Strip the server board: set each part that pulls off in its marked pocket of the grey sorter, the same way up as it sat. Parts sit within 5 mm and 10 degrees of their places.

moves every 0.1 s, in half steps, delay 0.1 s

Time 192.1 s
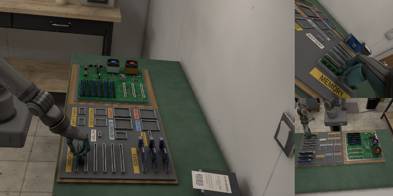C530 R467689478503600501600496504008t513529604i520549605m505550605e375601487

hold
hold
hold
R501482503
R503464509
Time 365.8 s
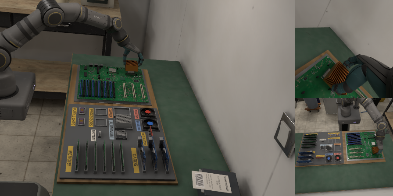C530 R503680641500600500599500512053t513506605i520571605m506571605e419613589

R494500372
R493500363e477458428
R494500362
R494500360
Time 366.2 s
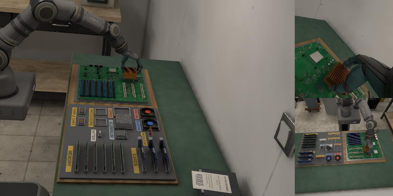C530 R502681621500600500599500512053t513506605i520571605m506571605e415605579

R494500360
R494502360
R494500362
R494502360
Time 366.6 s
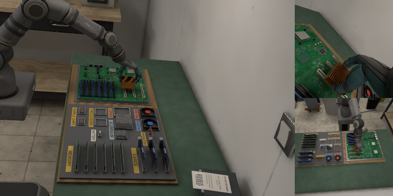C530 R501681598500600500599500512053t513506605i520571605m506571605e410600568

R494502360
R494502360
R494500362
R493502370
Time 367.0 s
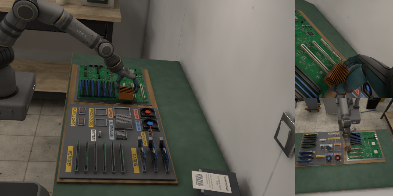C530 R500682576500600500599500512053t513506605i520571605m506571605e407599557

R495502385
R495506408
R498510434
R498510460
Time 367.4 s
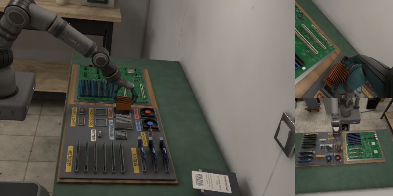C530 R499684557500600500599500512053t513506605i520571605m506571605e404600547

hold
hold
R501498498
hold
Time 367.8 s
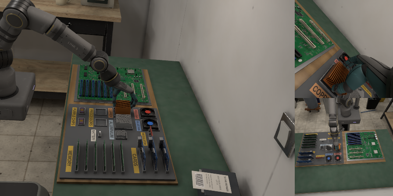C530 R499685554500600500599500512053t513506605i520571605m506571605e404601544

Rt502525497i500488499m499487497
hold
R498498499500502500500
R497500501
R497506501
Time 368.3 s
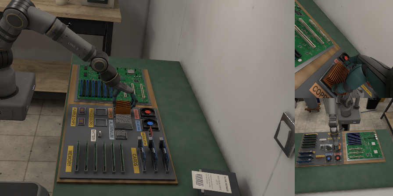C530 R499685554500600500599500512053t513506605i520571605m505571605e404601544

R499508502
R499510502
R500510500
R500508500
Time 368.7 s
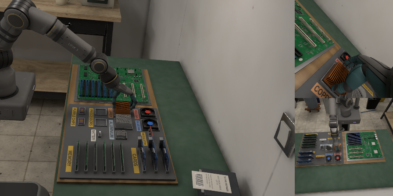C530 R499687554500600500599500511053t513506605i520571605m505571605e405601544

R500510500t501519498i499491499m499490498
R500506500t500506500i500497500m500497500
Rt500499500i500501500m500501500
Rt500499500i500501500
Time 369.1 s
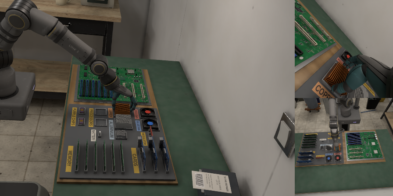C530 R499689554500600500599500511055t513505605i520572605m505572605e406602544

Rt500499500i500502500m500502500
Rt500498500i500502500m500502500
Rt500495500i500506500m500507500
Rt500494500i500506500m500506500
Rt499497500
hold
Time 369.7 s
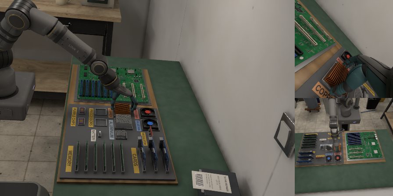C530 R498689554500600500599500511068t513499605i520579605m505579605e406602544

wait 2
R500480500
R500458500e483490495
R500438500
R501434498
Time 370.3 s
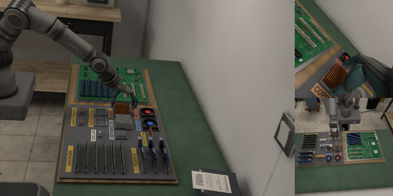C530 R498685554500600500599500511069t513499605i520580605m505580605e404601544

R501450498
hold
hold
hold
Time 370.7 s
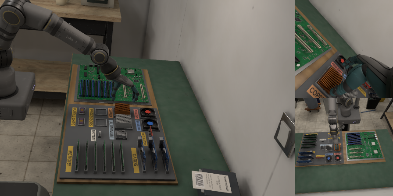C530 R498678554500600500599500511069t513499605i520580605m505580605e401599544

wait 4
R501500498
hold
hold
Ri499500500m500499500
Rt500498500i498503500m499488498
Rt500494499i495506499m499467484
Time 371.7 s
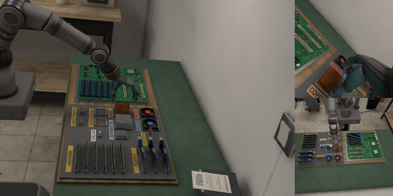C530 R498678554500600500599500511068t513499605i520580605m505579605e401599544

Rt500492499i494508499m499461469
Rt500492499m500472464
Ri498503499m500489474
Ri498501499m501496489
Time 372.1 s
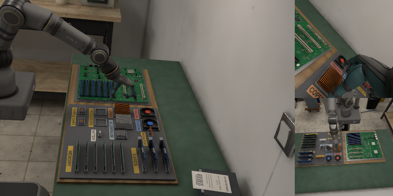C530 R498678554500600500599500511061t512491604i514589604m504539572e401599544

Rm501498494
Ri499502499
Rm500500497
hold
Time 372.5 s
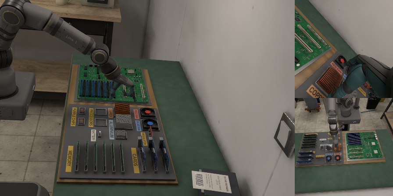C530 R498678554500600500599500511060t513489603i513586605m505537563e401599544

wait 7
R498502520t500507501i500497500
R493504542t500511498i500492496
R485506573t500515493i500489491
R480508596t500514487i500491489
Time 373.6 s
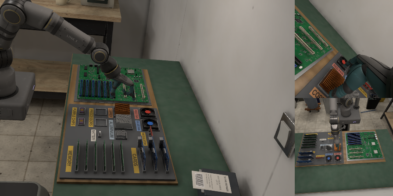C530 R498678558500600500599500511048t513498603i513578605m505537563e401599545

R476508616t500511489i500491488
R474510628t500502499i500499499
R472510634t500506500i501493498m500500498
R471512638t500503498i500498498m500500499
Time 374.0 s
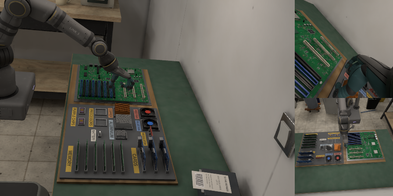C530 R494680576500600500599500511032t513509594i513570595m505537563e401596555

R471510638t500504497i500497498
R471510638t500507497i500494498m500500498
R472510636t500499499i500500499m500500501
R472512636500498500500e515510553
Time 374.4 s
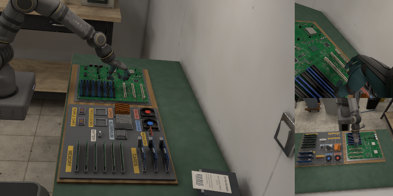C530 R490682599500600500599500511023t513515591i513564592m505537561e401595567

R474512636e518514550
R471512638
R471510638
R472512634
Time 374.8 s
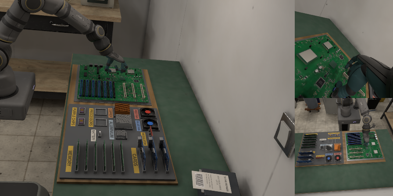C530 R486684622500600500599500512027t513512591i513566592m505537562e404597576

R475518618
R480524596
R486530563
R491532535
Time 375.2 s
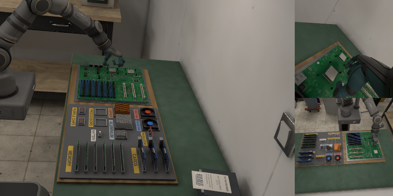C530 R482687641500600499599500512027t513512591i513566592m505537562e408601585

hold
R499512502
hold
hold
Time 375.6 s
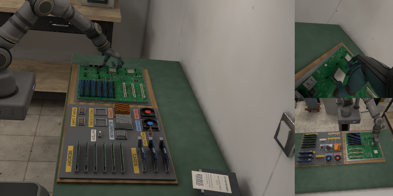C530 R481690644500600500599500512027t513512591i513566592m505537562e409603589

hold
R501506498
R503512499
R503520499
R501520498
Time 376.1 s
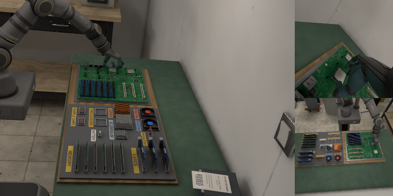C530 R481691644500600500599500512027t513512591i513566592m505537562e409604589

R501514498
hold
R501502498
Rt500503500i500497500
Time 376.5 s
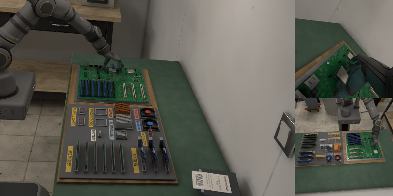C530 R481694644500600500599500512027t513512591i513566592m505537562e410605590

Rt501505500i501495500
Ri501495500
Ri501495500
Rt500500499i500498499
Rt500503499i501495498m500500498
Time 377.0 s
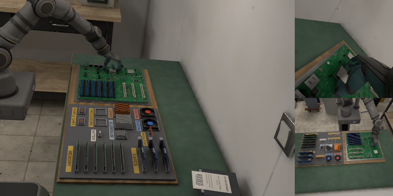C530 R481694644500600500599500512022t514515591i514562592m505537562e410605590

Rt500507498i501492497m500500497
hold
Rt500509498i501491497m500500497
R501494498m500500497
R501490498t501508498
R501486498m500500497
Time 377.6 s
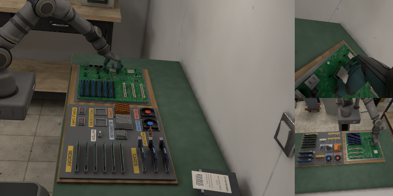C530 R481694644500600500599500512020t513517590i514561591m505537558e410605590

R501482498
R501480498
R501478498i501491497m500500498
R501474498
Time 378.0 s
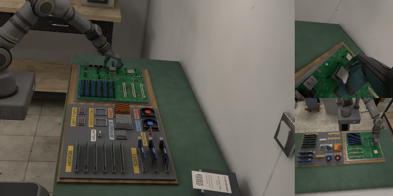C530 R481691644500600500599500512020t514517590i514561591m505537555e410604589

R501472498
R501478498m500501498
hold
hold
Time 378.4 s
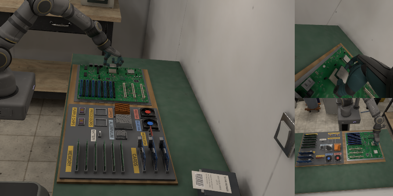C530 R481688644500600500599500512021t514517590i514561591m505537553e408603588

hold
hold
R500494479t500507498i501491498
R501490456t500506498i501492498
R501488425
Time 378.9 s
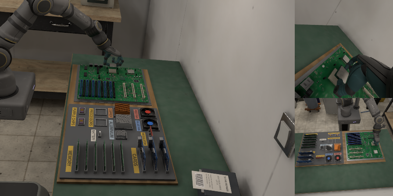C530 R481687643500600500599500512021t514517590i514561591m505538552e408602587

R502490402t500505499i501493498
R500492380
R499492370
R499490363
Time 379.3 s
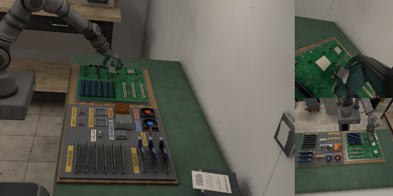C530 R481686627500600500599500512021t514516591i514561591m505538552e404598581

R500490361
R502490362
R502492362
R502492362
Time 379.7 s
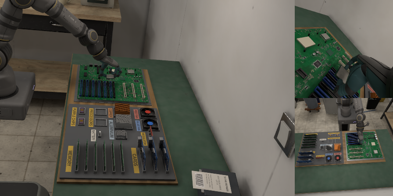C530 R481684604500600500599500512021t514516591i514561591m505538552e397593572

R500492361
R500490361
R500490360
R502492360e484502432
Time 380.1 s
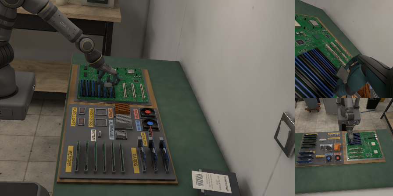C530 R480683582500600500599500512021t514516591i514561591m505538552e392591564

R501496358
R500506360
R500514360
R502522362i501494498
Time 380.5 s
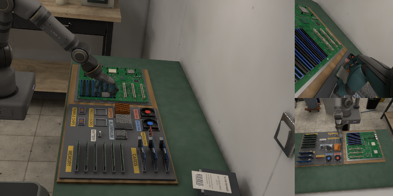C530 R480683560500600500599500512021t514516591i514561591m505538552e390592553

R501528364
R500532380
R499536403
R499538437
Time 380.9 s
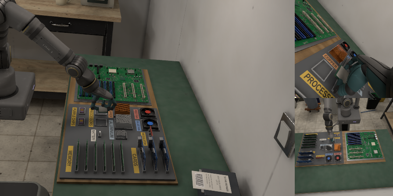C530 R480687538500600500599500512021t514516591i514561591m505538552e389597539

R500536466
R500526487
hold
hold
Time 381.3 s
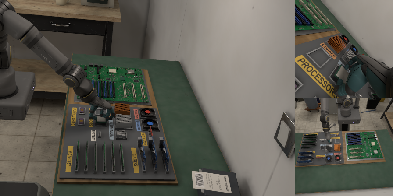C530 R480693532500600500599500512021t514516591i514561591m505538552e390601532

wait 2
R500502500497498501500
R502506501495496503500
R502506501
R502506501
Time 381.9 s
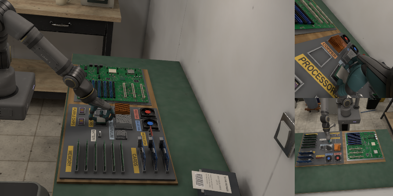C530 R480693532499600499599501513021t514516591i514561591m505538552e391601533

R500506500
R500506500t500504499i501495499
R500504500t500501500i500498500
Rt500499500i500501500
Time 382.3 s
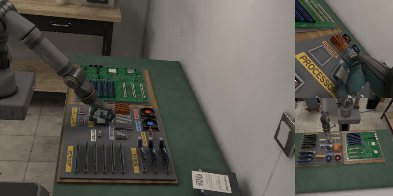C530 R480695532499600498599502514021t514516591i514561592m505538552e392601533

Rt500499500i500501500
Rt500498500i500502500
Rt500497500i500502500
hold
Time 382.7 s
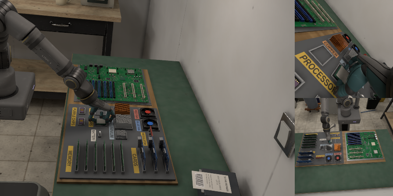C530 R480695532499600498599501514023t514515591i514563592m505538552e392601533

Ri499502500
Rt499500500i499502500
hold
Ri500502500
Ri500501500m500499504
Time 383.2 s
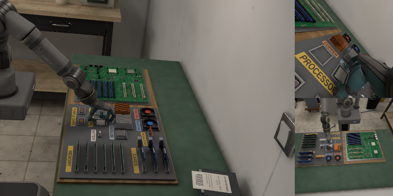C530 R480695532499600498599501514027t513512591i513565592m505538552e392601533

Rt500501499i500499500m500498506
Ri500499500m500499507
Rm500500505
R502490501m500500504
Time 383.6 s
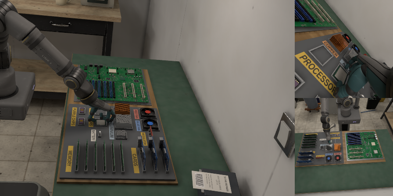C530 R480695532499600498599502514025t513513591i513565592m505536558e392601533

R501470503m500500503
R505450518t500499500i500501500
R509436545
R516438576
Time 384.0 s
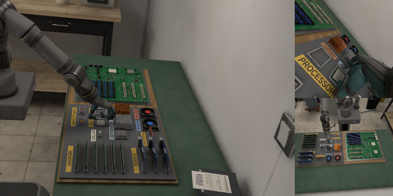C530 R480691533499600498599501514025t513513590i513565592m505536562e391600534

R521452605i500501500
R525470621503500499500
R526484630
R525494634
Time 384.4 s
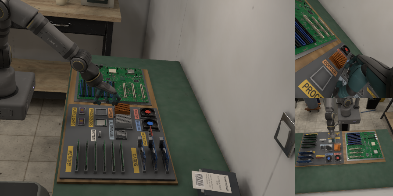C530 R483683547499600498599501514027t513512590i513566591m505536562e391595545

R526500636
R526502636
R527504634500502500500
R527504634
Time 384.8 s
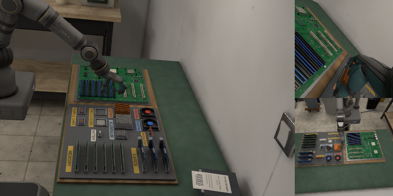C530 R488682569499600499599501514027t513512590i513567591m505536562e397593556

R526506636
R526506636501500498500e539520556
R526506636
R526506636
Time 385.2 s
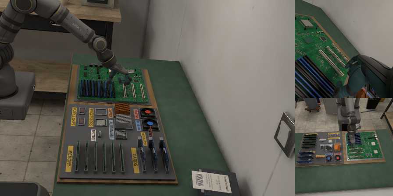C530 R492683591499600498599501513027t513512590i513567591m505536562e403595566

R526504636
R526506636503502499500
R525506634
R525506634
